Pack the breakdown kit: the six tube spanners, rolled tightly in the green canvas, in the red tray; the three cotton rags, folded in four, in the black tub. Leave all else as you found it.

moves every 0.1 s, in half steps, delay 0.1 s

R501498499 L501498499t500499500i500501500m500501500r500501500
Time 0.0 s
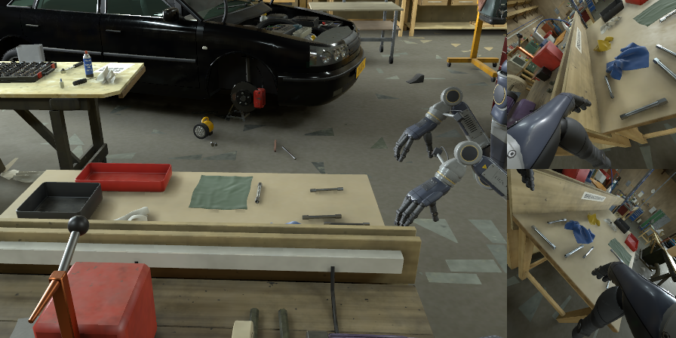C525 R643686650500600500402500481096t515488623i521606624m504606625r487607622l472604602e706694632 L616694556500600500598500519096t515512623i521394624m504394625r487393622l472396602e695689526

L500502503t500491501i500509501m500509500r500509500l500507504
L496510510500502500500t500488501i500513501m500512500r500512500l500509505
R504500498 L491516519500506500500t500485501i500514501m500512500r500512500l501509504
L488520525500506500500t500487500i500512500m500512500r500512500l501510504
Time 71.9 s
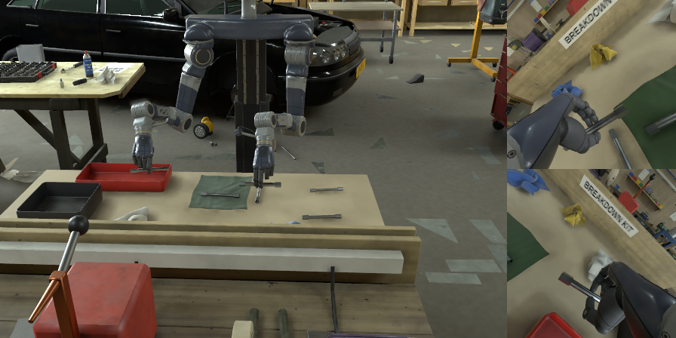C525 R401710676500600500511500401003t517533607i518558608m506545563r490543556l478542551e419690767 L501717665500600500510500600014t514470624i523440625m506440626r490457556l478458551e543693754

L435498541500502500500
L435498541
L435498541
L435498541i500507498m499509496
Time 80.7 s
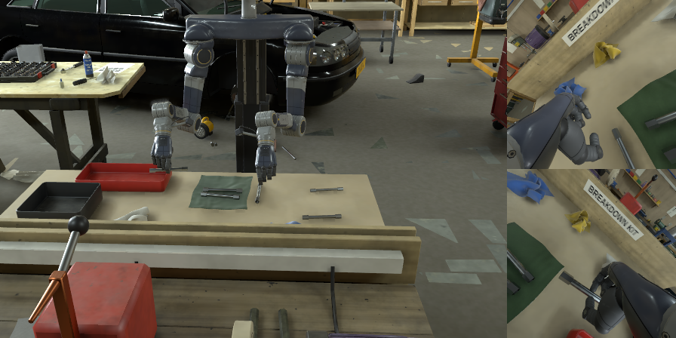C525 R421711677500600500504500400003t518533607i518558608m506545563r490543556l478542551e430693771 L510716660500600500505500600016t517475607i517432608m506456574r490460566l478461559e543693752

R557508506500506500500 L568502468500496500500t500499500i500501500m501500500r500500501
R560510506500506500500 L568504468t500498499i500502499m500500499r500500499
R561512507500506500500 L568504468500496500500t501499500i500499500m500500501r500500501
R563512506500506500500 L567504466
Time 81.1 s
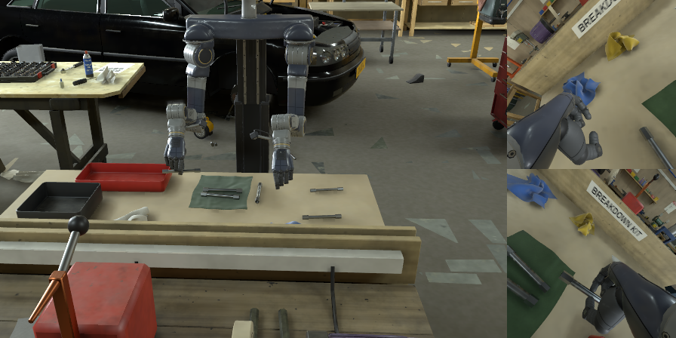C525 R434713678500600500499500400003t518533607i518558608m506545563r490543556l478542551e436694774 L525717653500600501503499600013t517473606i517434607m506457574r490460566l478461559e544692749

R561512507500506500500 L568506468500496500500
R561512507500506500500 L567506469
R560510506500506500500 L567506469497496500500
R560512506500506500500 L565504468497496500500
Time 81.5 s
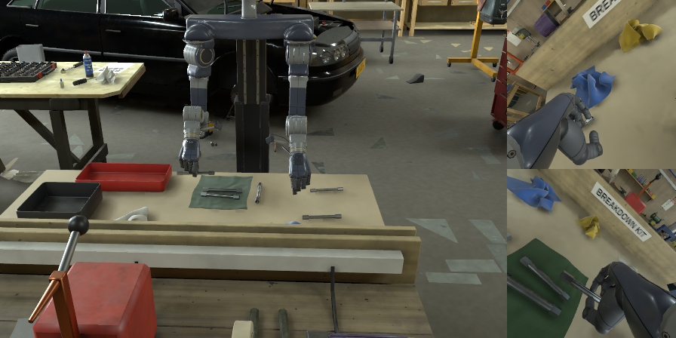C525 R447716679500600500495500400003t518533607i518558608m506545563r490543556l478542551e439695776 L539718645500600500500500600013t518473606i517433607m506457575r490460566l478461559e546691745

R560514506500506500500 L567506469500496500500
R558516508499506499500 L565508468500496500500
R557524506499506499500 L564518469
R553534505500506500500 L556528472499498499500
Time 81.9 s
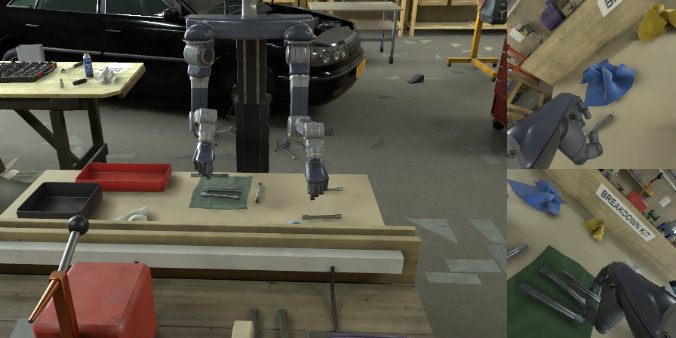C525 R460720680501600500490500401003t518533607i518558608m506545563r490543556l478542551e440695777 L554721638500600501498499600013t518473606i517433607m506457575r490460566l478461559e548689738

R538544506500504500500 L540540480499496499500
R526548505500504500500 L525544488
R514540505 L513536495
R507526504 L506522497
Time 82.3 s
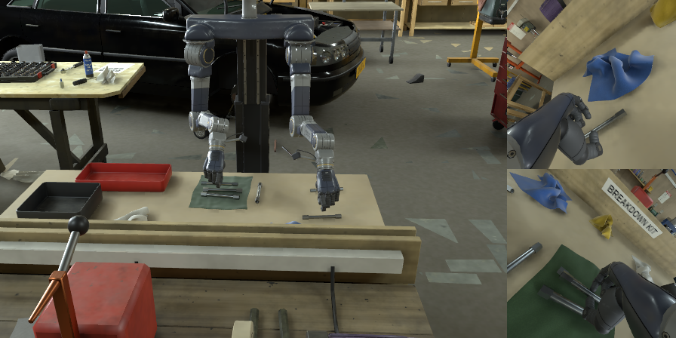C525 R466730680500600500487500401003t518533607i518558608m506545563r490543556l478542551e441695778 L560730634500600501496499600013t518473606i517433607m506457575r490460566l478461559e550688736

R503512503 L501510501
hold
L499498501
hold
L499498501
hold
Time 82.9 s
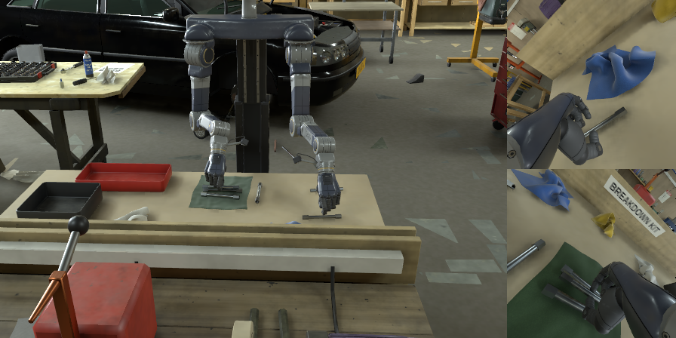C525 R467732680500600500487500401003t518533607i518558608m506545563r490543556l478542551e441695778 L560731634500600500496500600013t518473606i517433607m506457575r490460566l478461559e550688736

R496498502 L497498503
R494498500500502500500
L497498503
hold
R500500503
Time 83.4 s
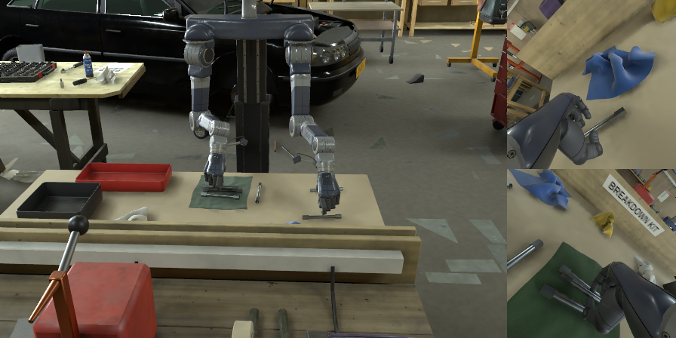C525 R466732680500600500486500401003t518533607i518558608m506545563r490543556l478542551e441695778 L560731634500600500496500600013t518473606i517433607m506457575r490460566l478461559e550688737

hold
R500500503 L500500503
L499504501
R500502503 L499508501
R499504501 L500510500
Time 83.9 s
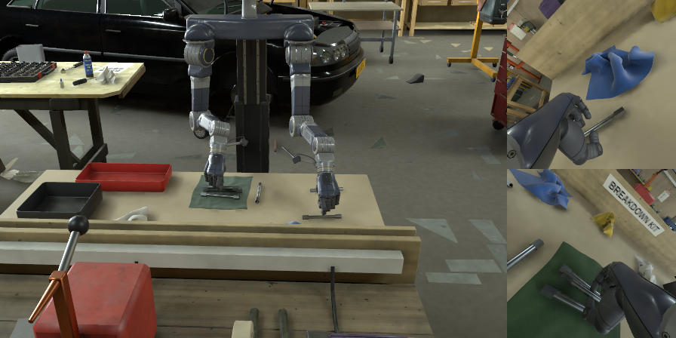C525 R466732680500600500486500401003t518533607i518558608m506545563r490543556l478542551e441695778 L560732634500600500496500600013t518473606i517433607m506457575r490460566l478461559e550688737

R500504500 L499510501
R500504500 L499510501
R500504503 L499512501500502500500
R500504503 L499512501
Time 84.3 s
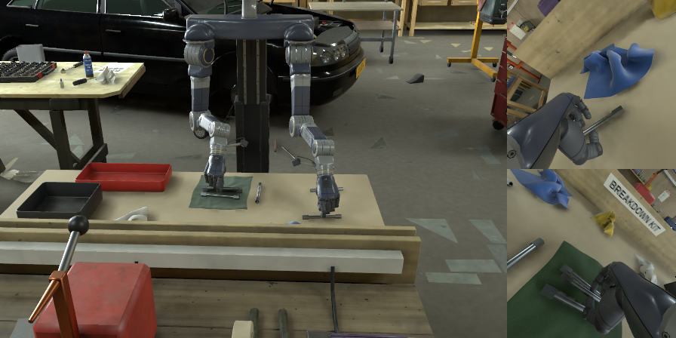C525 R466733680500600500486500401003t518533607i518558608m506545563r490543556l478542551e441695778 L560735634500600500496500600013t518473606i517433607m506457575r490460566l478461559e550688737

R500504503 L499510501
R499502501 L499510501
R499502501497500500500 L499506501
L500504503
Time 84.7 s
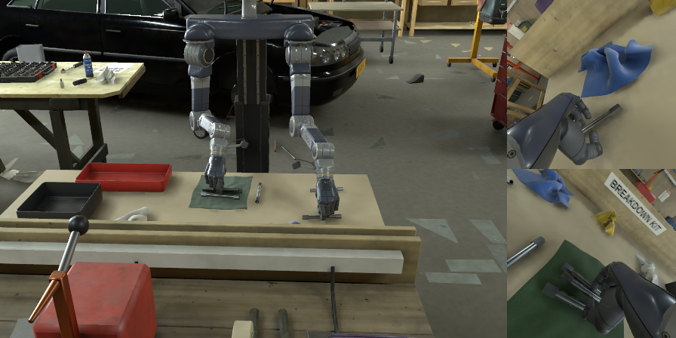C525 R466734680500600500486500401003t518533607i518558608m506545563r490543556l478542551e442695779 L560738634500600500497500600013t518473606i517433607m506457575r490460566l478461559e550688737

R500500503500500500500 L500502503
hold
hold
Rt499505498i501494497
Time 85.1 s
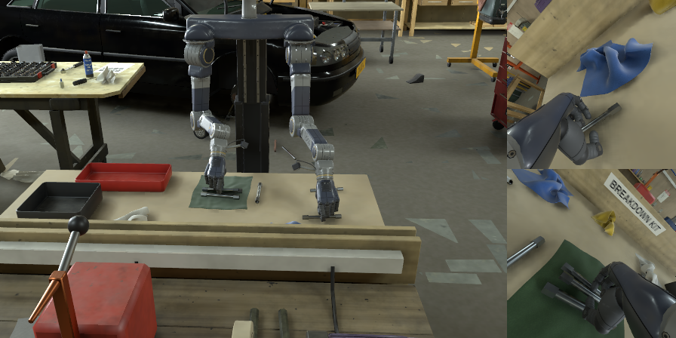C525 R466735680500600500486500401003t518533607i518558608m506545563r490543556l478542551e442695779 L560738634500600500497500600013t518473606i517433607m506457575r490460566l478461559e550688737

Rt500502499i501497499
Rt500499500i500501500
Rt501498500i500502500
Rt500497501i499503500
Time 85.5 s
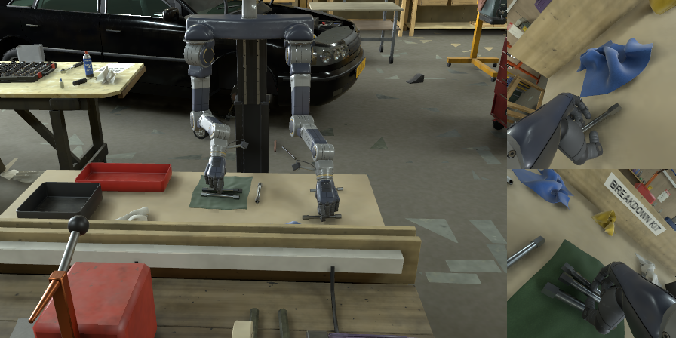C525 R466735680500600500486500401005t518532607i518559608m506545563r490543556l478542551e442695779 L560738634500600500497500600013t518473606i517433607m506457575r490460566l478461559e550688737

Rt500497500
Ri499504500m500500501r500499501l500500501
Rt500498499
Rt500499499r500500501
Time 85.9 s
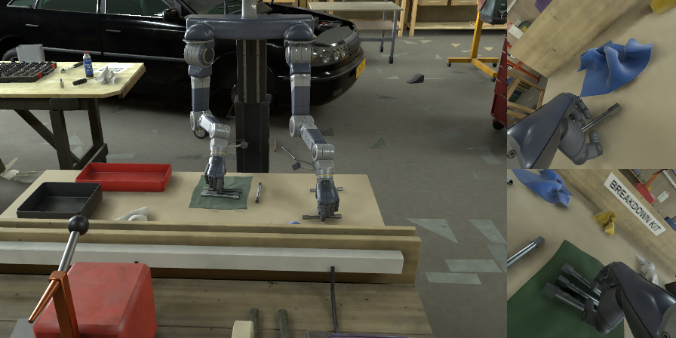C525 R466734680500600500486500401010t518529607i518563608m506545564r490542556l478542551e442695779 L560738634500600500497500600013t518473606i517433607m506457575r490460566l478461559e550688737

Rt500501500m500499502r500500502l500499501
Rm500499505r500499504l501499503
Rm500500506l500500503
Rm500500506r500500504l501499504
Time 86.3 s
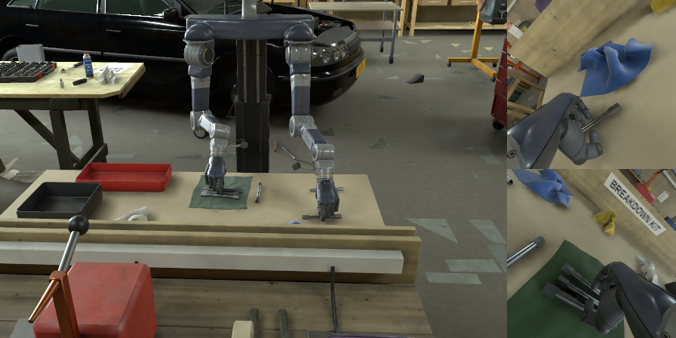C525 R466734680500600500486500401010t518529607i518564608m506544568r490541560l478541554e442695779 L560738634500600500497500600013t518473606i517433607m506457575r490460566l478461559e550688737

Rm500499504l501499504
Rm500500502r500500502
Rm500500501r500500502 L499500501
Rr500499501 L499502501
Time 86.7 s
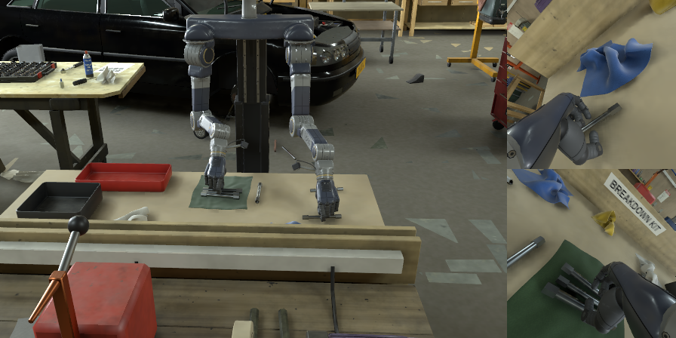C525 R466734680500600500486500401009t518530607i518564608m506544572r490541563l479540558e442695779 L560738634500600500497500600013t518473606i517433607m506457575r490460566l478461559e550688737

Rr500499501
L500500503
L500500503
Rm500500501r500500501 L500502503
Rl500500501
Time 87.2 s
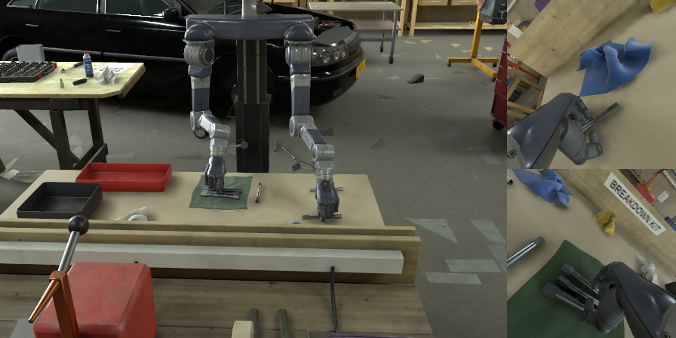C525 R466734680500600500486500401009t518530607i518564608m506544572r490540564l479540558e442695779 L560739634500600500497500600013t518473606i517433607m506457575r490460566l478461559e550688737

Rm500500501
Rm500500501r500500501
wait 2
Lt500495500i501505500
hold
Li500505500
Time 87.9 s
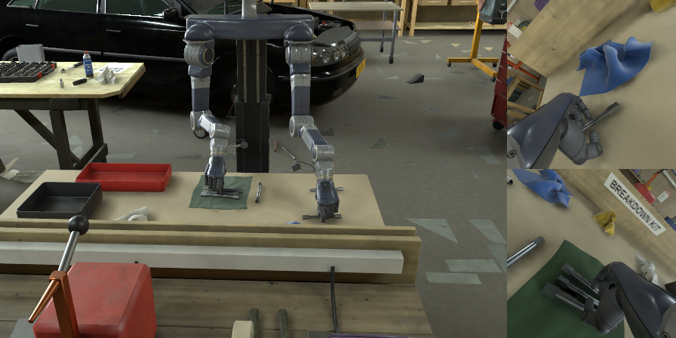C525 R466734680500600500486500401009t518530607i518564608m506543574r490540566l478540559e442695779 L560739634500600500497500600009t518471606i518436608m506457575r490460566l478461559e550688737

Lt500498500i500505500
Li500505500
Lt500498500i500499500
L499500501t500500499i500501499m500500499r500500499
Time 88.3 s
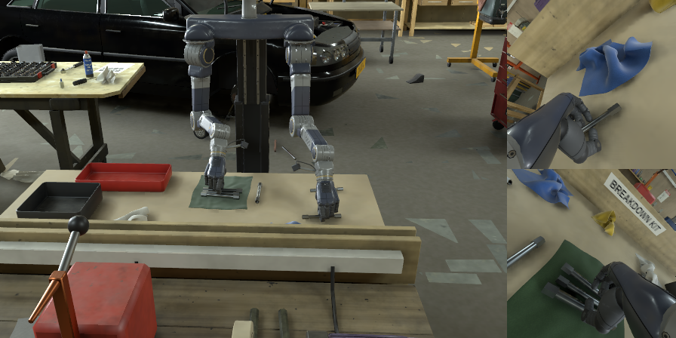C525 R466734680500600500486500401009t518530607i518564608m506543574r490540566l478540559e442695779 L560739634500600500497500600004t518468606i518440608m506457575r490460566l478461559e550688737

Lt500498498i501504498m500500497r500500497l501500498
L500502500t500496498i501506497
Lm500500497r500500497l501499497
L500502503t501495498i501506498m500500497r500500497
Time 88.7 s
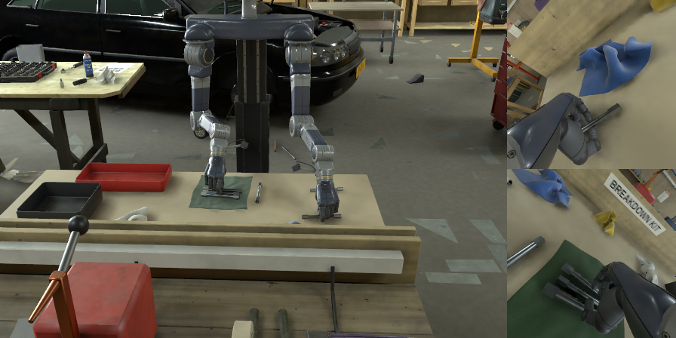C525 R466734680500600500486500401009t518530607i518564608m506543574r490540566l478540559e442695779 L560739633500600500497500600003t518467605i518441607m506457571r490460563l479461557e550688736

Lm500500497r500500497l500500498
Lm500500497r500500497l500500498
Lm500500497r500500497l500500498
hold
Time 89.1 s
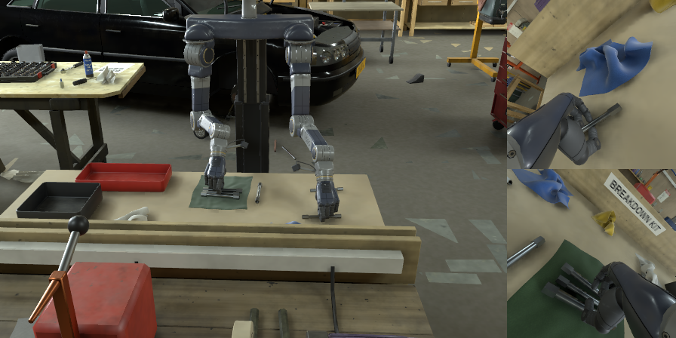C525 R466734680500600500486500401009t518530607i518564608m506543574r490540566l478540559e442695779 L560739634500600500497500600002t518466606i519441607m506456567r490460559l479460554e550688737

Lt500496498m500500497r500499497l500499498
hold
hold
R500496500t499494499i499505499 L500498503m500499498r499499499l500499499
R500492500t498487500i498514499 L500492503
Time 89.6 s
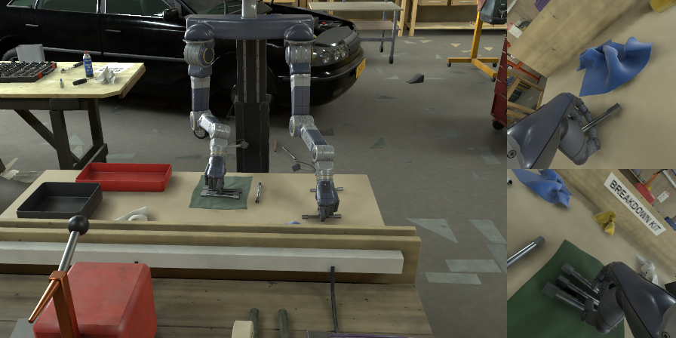C525 R466734680500600500486500401009t518530607i517564608m506543574r490540566l478540559e441695779 L560739634500600500497500600002t518466606i518441607m506456565r490459557l478459552e550688737

R501486501t497484508i498521511 L500484503
R501482501t498482516i498523518 L499478501t500495498i501507497r500499499
R501484501t501483515 L497476503
R504488501 L497476503
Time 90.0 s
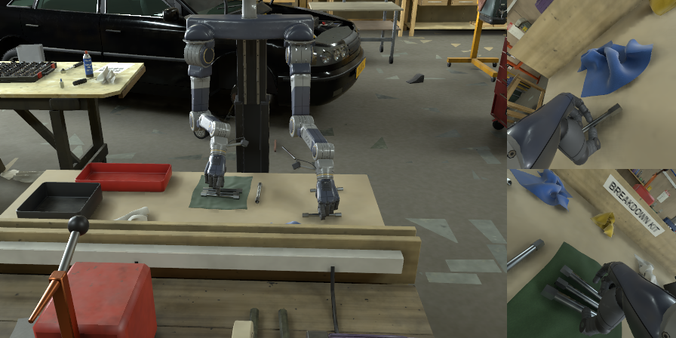C525 R467732680500600500486500401043t515509619i515591623m506544574r490540566l478540559e440695778 L560736634500600500497500600002t518466606i518442608m506455563r490458556l478458551e550688737

R507490501500498500500t501495503 L499478504
R510492501t498498501 L499478504
R514494499500498500500t498499500 L497480506
R514496499500498500500t499499500 L497480506
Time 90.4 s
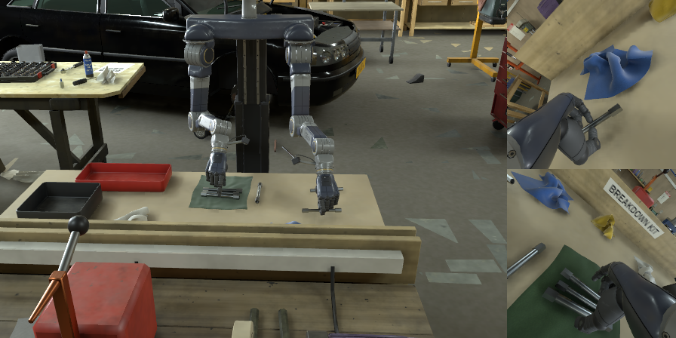C525 R469730679500600500487500401052t515501625i515593626m506544574r490540566l478540559e439695775 L559732634500600500497500600002t518466606i518442608m506455563r490458556l478458551e550688737

R514496499500498500500e482500481 L497478506
R514496499500498500500 L497478506
R513498498500498500500 L497480506
R514498499 L497478506
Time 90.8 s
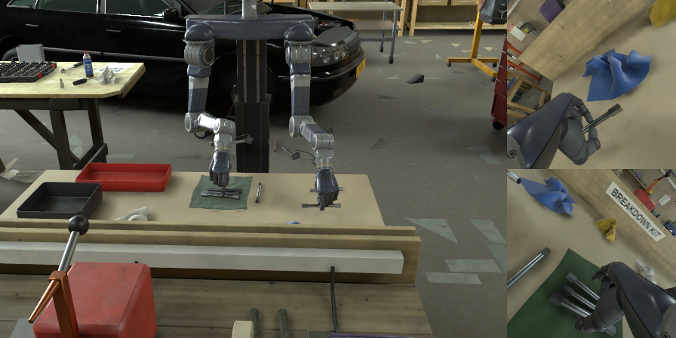C525 R472729679500600500489500401053t515500624i515593626m506544574r490540566l478540559e436695772 L559727635500600500497500600002t518466606i518442608m506455563r490458556l478458551e550688737

R514496499500498500500 L496480504
R513496501 L496482504
R510498501500498500500 L499486504
R506498500 L499488504
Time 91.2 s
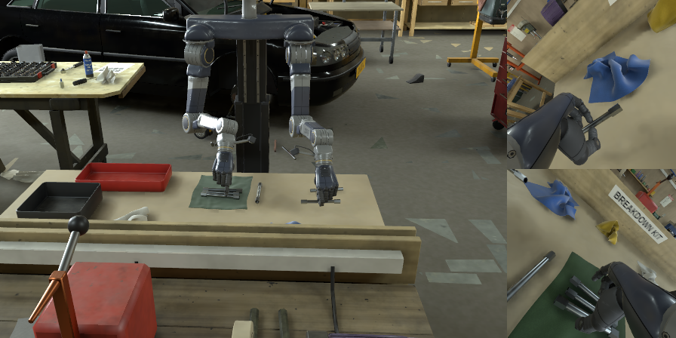C525 R475729678500600500490500400053t515500624i515593626m506544574r490540566l478540559e435694769 L558724636500600500497500600002t518466606i518442608m506455563r490458556l478458551e550688737

hold
R500498503
hold
hold
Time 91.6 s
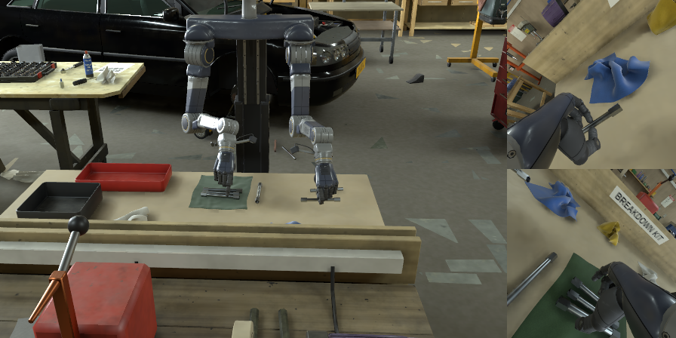C525 R476729678500600500491500400053t515500624i515593626m506544574r490540566l478540559e435694768 L558723636500600500497500600002t518466606i518442608m506455563r490458556l478458551e549688737

R499504501
R501508501
R501512501
R501514501
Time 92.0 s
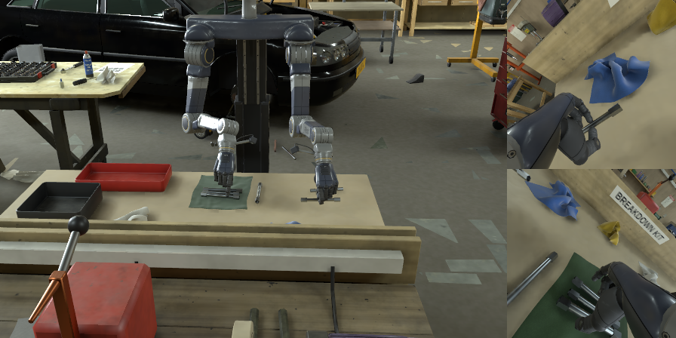C525 R476730678500600500491500400053t515500624i515593626m506544574r490540566l478540559e435694769 L558723636500600500497500600002t518466606i518442608m506455563r490458556l478458551e550688737

R500514503
R500512503499500499500
R500508503
R500506503
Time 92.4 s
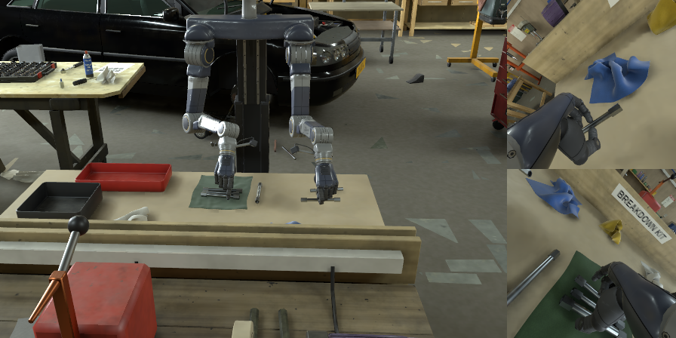C525 R476733678500600500491500400053t515500624i515593626m506544574r490540566l478540559e435694770 L558723636500600500497500600002t518466606i518442608m506455563r490458556l478458551e550688737

hold
hold
hold
R500498503t500504498i500494495
R500498506t500509492i500489487
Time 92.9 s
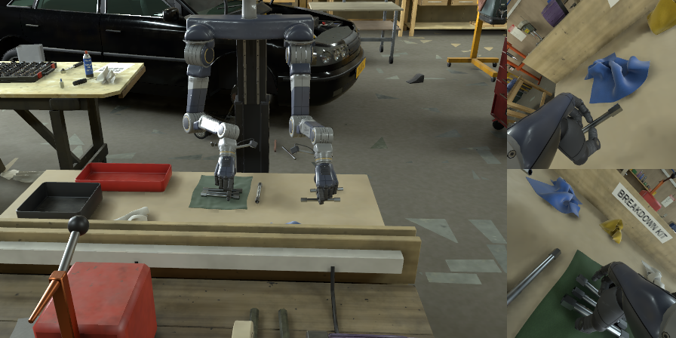C525 R476734678500600500491500400050t515502624i515591625m506544574r490540566l478540559e436694770 L558723636500600500497500600002t518466606i518442608m506455563r490458556l478458551e550688737

Rt500512484i501489484
R500498506t501510493i500498500
R500500506t500504498i500498501m500500498r500500498l501500498
R499500507t499502498i500497497m500500497r500500497
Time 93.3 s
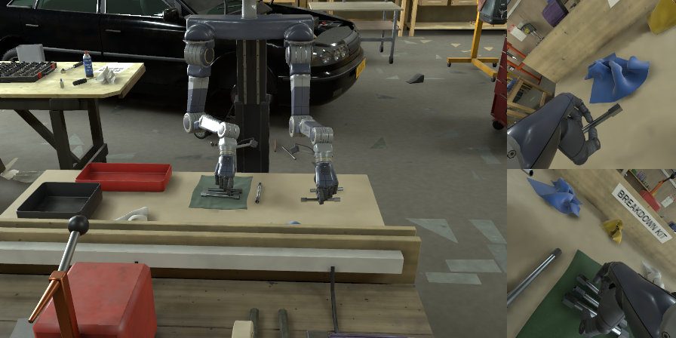C525 R476733679500600500491500400033t516514614i515582617m506544574r490540565l479540559e436695771 L558723636500600500497500600002t518466606i518442608m506455563r490458556l478458551e550688737

Rm500500497r500500497l500500497
R500500506m500500497r500500497
R500500506m500500497r500501498l500500498
R500498506t500498501i500501500m500500504r500500504l500499503
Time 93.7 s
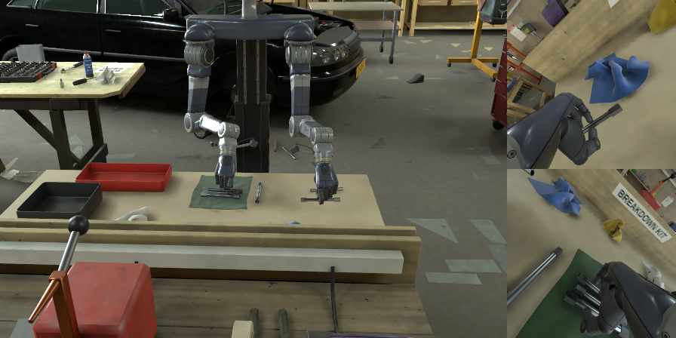C525 R477734680500600500491500400031t515515611i515578610m506544569r490541562l478540556e437695773 L558723636500600500497500600002t518466606i518442608m506455563r490458556l478458551e550688737

R499498504t501500500i500499499m500500503r500500503l501500502
Rt501500498i500501499m500500504r500500504l500500503
Rt500501499i500499500m500500501r500500501
Ri500499500m500500498r500500498l500500499
Rt500499498i500501499m500500501r500499500l501500501
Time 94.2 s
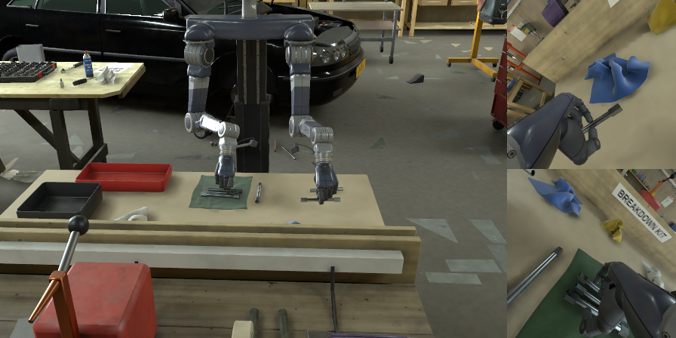C525 R476734680500600500491500400030t515515610i516577610m507544572r490540564l478539558e437695773 L558723636500600500497500600002t518466606i518442608m506455563r490458556l478458551e550688737

Ri500502499r500500501
Rl500500501
hold
Rt500497504i500504506
R500498500t500493512i500509515
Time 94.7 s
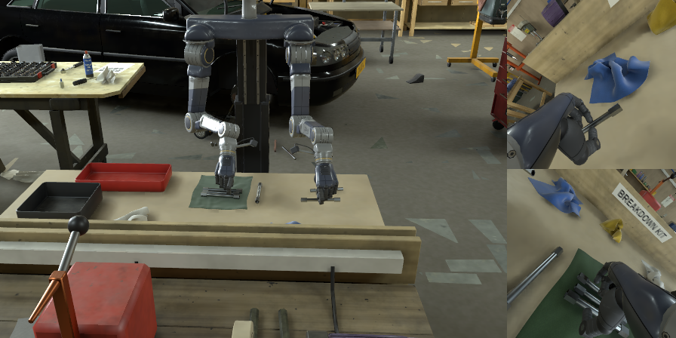C525 R477733680500600500491500400033t515514609i515581611m506543574r490540566l478539559e437695773 L558723636500600500497500600002t518466606i518442608m506455563r490458556l478458551e550688737

R499498499501500501500t500492514
R497500497i500504507
R498500496
R500498497
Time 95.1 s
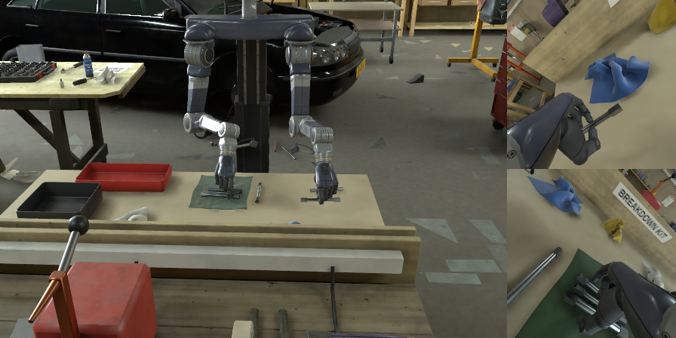C525 R476734679499600500491500400046t515506623i515589624m506543574r490540566l478539559e436695771 L558723636500600500497500600002t518466606i518442608m506455563r490458556l478458551e550688737

R499498499t500499501
hold
hold
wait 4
R499498504
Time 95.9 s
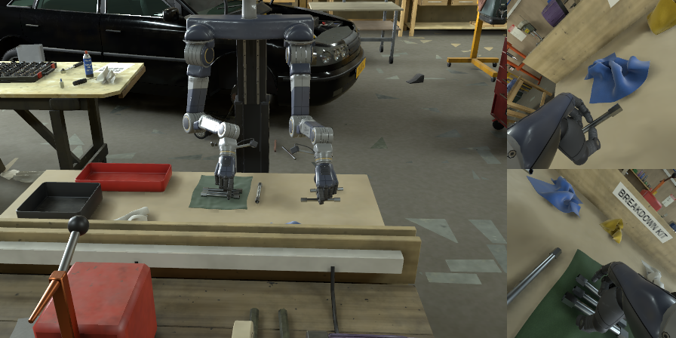C525 R476733679500600500491500400046t515505624i515589624m506543574r490540566l478539559e436694770 L558723636500600500497500600002t518466606i518442608m506455563r490458556l478458551e550688737

R499500507
R500500508
R500498508
R500498508
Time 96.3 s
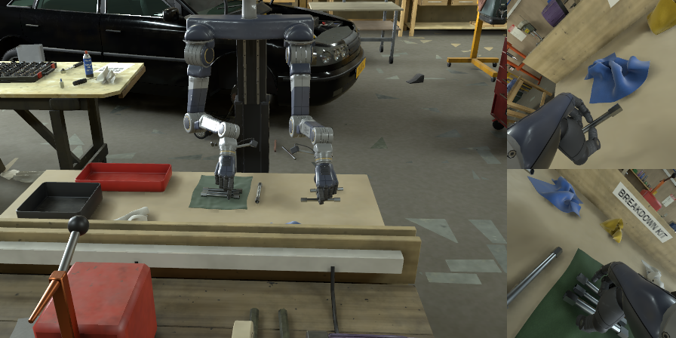C525 R476733680500600500491500400046t515505624i515589624m506543574r490540566l478539559e437695772 L558723636500600500497500600002t518466606i518442608m506455563r490458556l478458551e550688737

R499500510
R499500510
hold
R500498506
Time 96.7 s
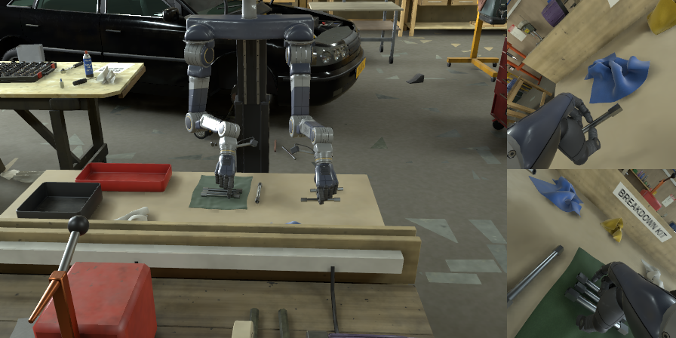C525 R476733681500600500491500400046t515505624i515589624m506543574r490540566l478539559e438695774 L558723636500600500497500600002t518466606i518442608m506455563r490458556l478458551e550688737

R500498506499500499500
R500500506
R499500504
hold
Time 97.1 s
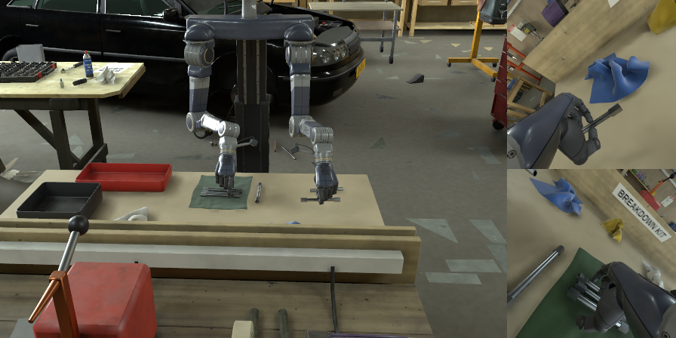C525 R477733682500600500491500400047t515505624i515589624m506543574r490540566l478539559e439695776 L558723636500600500497500600002t518466606i518442608m506455563r490458556l478458551e550688737

hold
hold
hold
hold
R499500504
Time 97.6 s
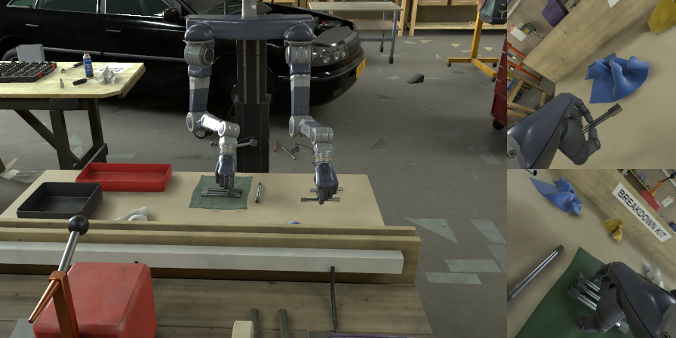C525 R476733682500600500491500400047t515505624i515589624m506543574r490540566l478539559e439695776 L558723636500600500497500600002t518466606i518442608m506455563r490458556l478458551e550688737

hold
hold
hold
hold
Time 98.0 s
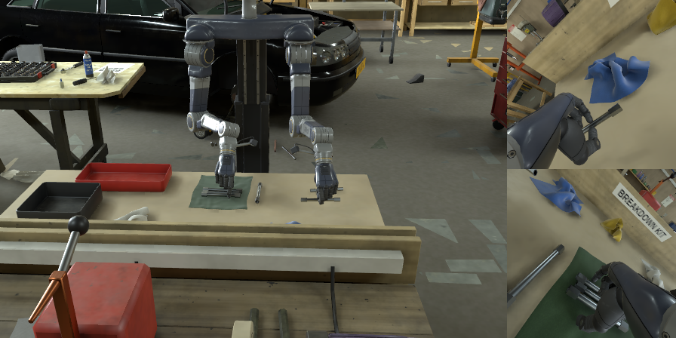C525 R476734682500600500491500400047t515505624i515589624m506543574r490540566l478539559e439695776 L558723636500600500497500600002t518466606i518442608m506455563r490458556l478458551e550688737

hold
hold
R501490501
R500482500
R500478500
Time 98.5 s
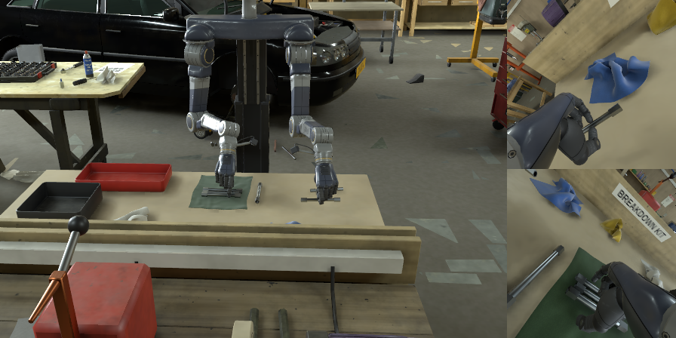C525 R477732682500600500491500400046t515505624i515589624m506543574r490540566l478539559e438695775 L558723636500600500497500600002t518466606i518442608m506455563r490458556l478458551e550688737

R500478500
R499478501
R499480501
R499488501
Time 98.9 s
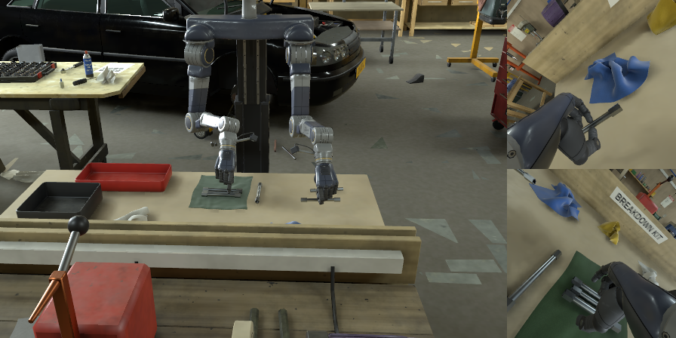C525 R477727682500600500491500400046t515505624i515589624m506543574r490540566l478539559e437695773 L558723636500600500497500600002t518466606i518442608m506455563r490458556l478458551e550688737

hold
hold
R504498501500492500500t500503495i500492488
R510496501500482500500t501510487i501488483
